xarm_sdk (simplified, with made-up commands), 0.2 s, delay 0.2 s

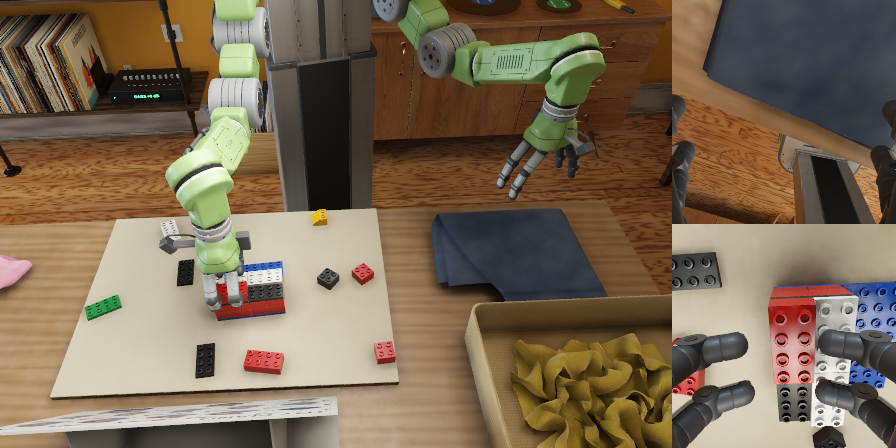R 511 -304 92, 0 0 -100, -99 13 0, 41, tips 18 -29 130, 18 28 130, -18 28 130, -18 -28 130. L 427 327 143, 0 0 -100, 20 -98 0, 126, tips 18 74 147, 18 -74 147, -18 -74 147, -18 74 147. Base. Camera 1120 -237 824, -69 15 -71, 23 97 -2
right.set_servo_cartesian([511.2, -303.9, 92.3, -179.8, 0.2, -97.7])
right.set_gripper_position(276)
right.move_thumb(17.8, -28.6, 130.3)
right.move_index(18.4, 28.3, 129.8)
right.move_middle(-18.4, 28.1, 130.0)
right.move_ring(-18.4, -27.9, 130.3)
left.set_servo_cartesian([426.9, 326.7, 143.4, 179.8, 0.1, 11.8])
left.set_gripper_position(850)
left.move_thumb(18.4, 74.0, 146.6)
left.move_index(18.4, -74.1, 146.5)
left.move_middle(-18.4, -74.1, 146.5)
left.move_ring(-18.4, 74.1, 146.5)
base.move(0.0, 0.0, 0.0)

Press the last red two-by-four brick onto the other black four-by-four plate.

right.set_servo_cartesian([592.6, -278.8, 87.2, -180.1, 0.1, -106.9])
right.set_gripper_position(277)
right.move_thumb(17.9, -28.5, 130.3)
right.move_index(18.4, 28.1, 129.8)
right.move_middle(-18.4, 28.4, 129.9)
right.move_ring(-18.4, -28.9, 130.3)
left.set_servo_cartesian([427.1, 326.9, 143.0, 179.8, 0.2, 11.8])
base.move(0.0, 0.1, 0.0)
